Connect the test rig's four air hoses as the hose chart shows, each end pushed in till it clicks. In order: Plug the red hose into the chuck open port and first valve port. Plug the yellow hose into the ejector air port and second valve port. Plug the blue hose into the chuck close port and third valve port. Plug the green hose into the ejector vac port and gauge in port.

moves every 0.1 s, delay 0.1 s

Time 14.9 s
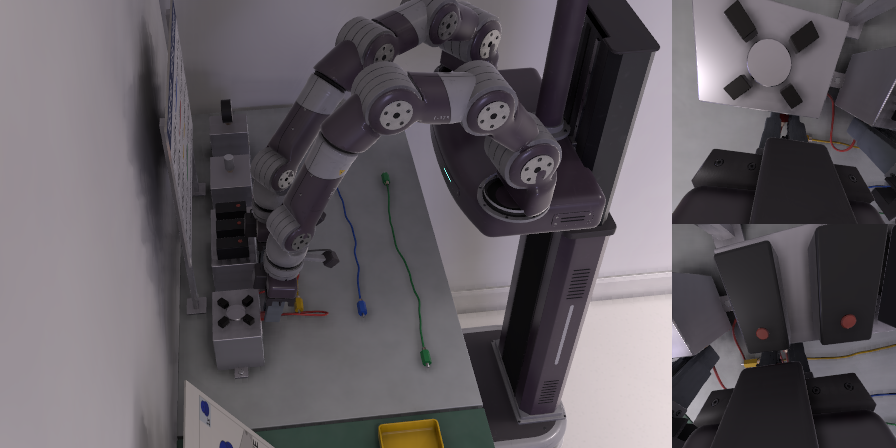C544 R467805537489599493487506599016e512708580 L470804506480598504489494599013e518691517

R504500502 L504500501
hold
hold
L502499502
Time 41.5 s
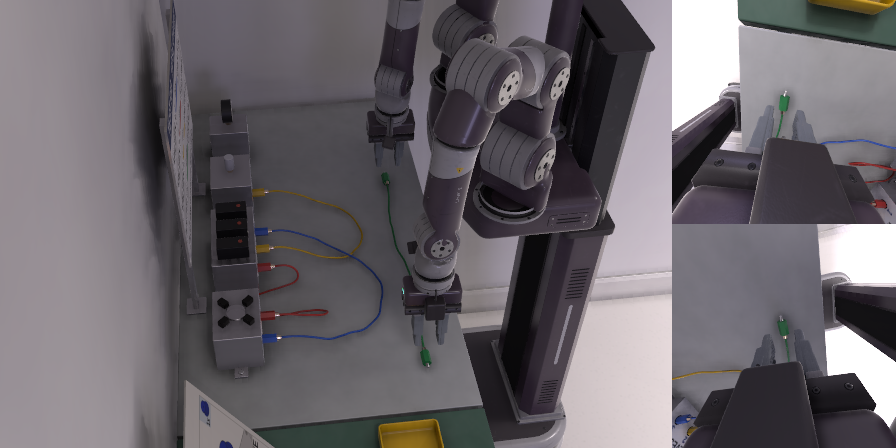C544 R529801613499599511600500509031e543676616 L541800488500599489400500493029e554677510

R500500500 L500500499500500499500
hold
L501499501
hold
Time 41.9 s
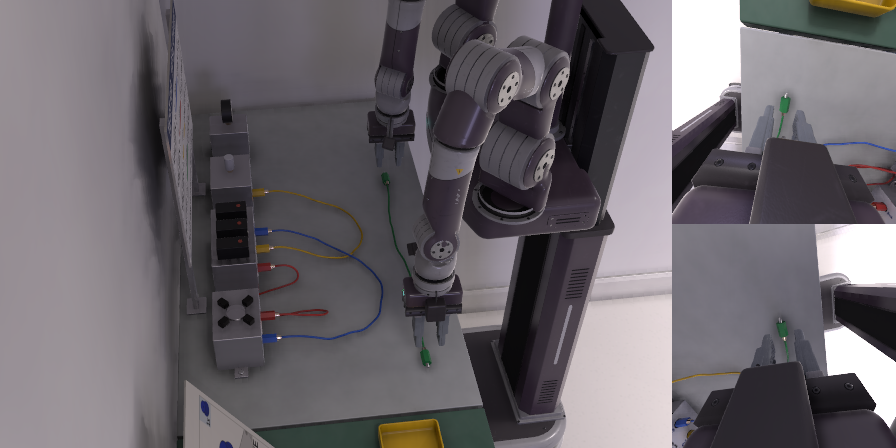C544 R529801613499599512600500508031e543676615 L541800487501599489400500493029e554677510

R499506499 L500505502500499500500
R497517496499498500500 L498517503500497500500
R497523495 L496524503500497500500
R499521497 L498522502
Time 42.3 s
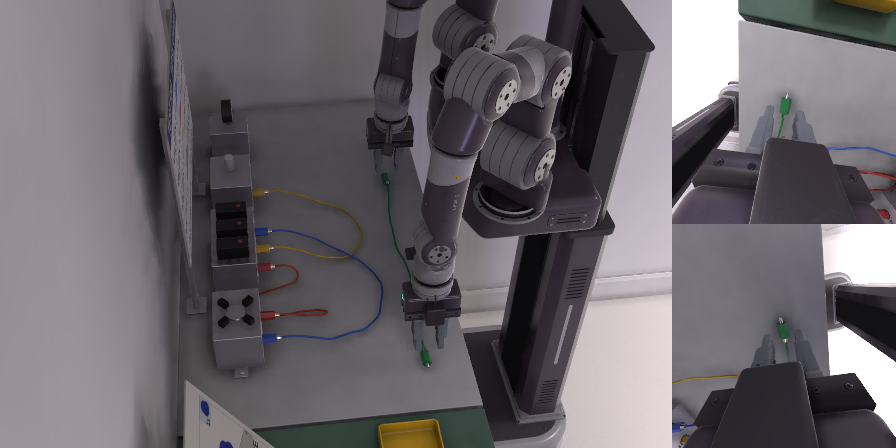C544 R528806611499599511599500510031e541679614 L540805488502599489400501490029e553680510

R500516499 L500516502
R501510501 L501509501
R501506501 L500505501
R500503500 L500502501
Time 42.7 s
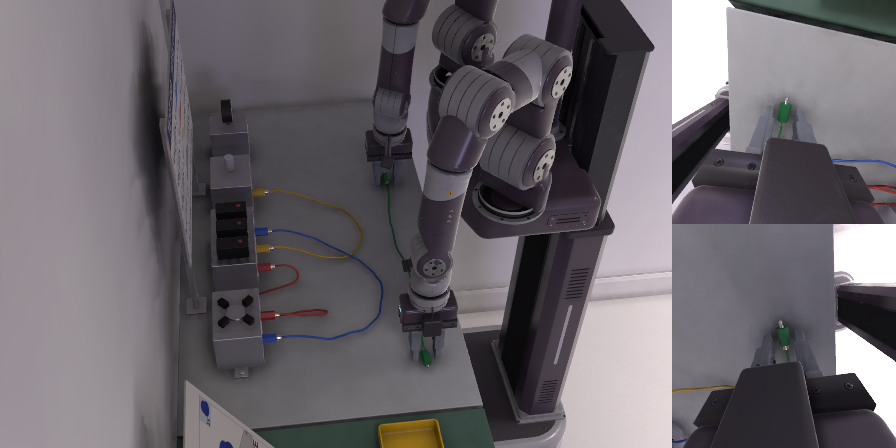C544 R528812611499599511599500510031e540687613 L540812489502599489401501490029e552687510

L500501500
R500500501
hold
hold
R501500500500500500470 L500500501500500500471
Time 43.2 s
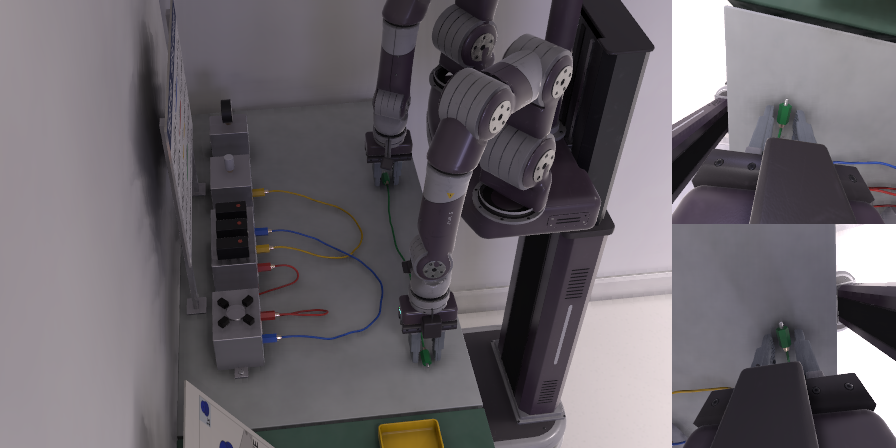C544 R528813611499599511599500510031e540688613 L540813489502599489401501490029e552688510

hold
R500500501
hold
hold
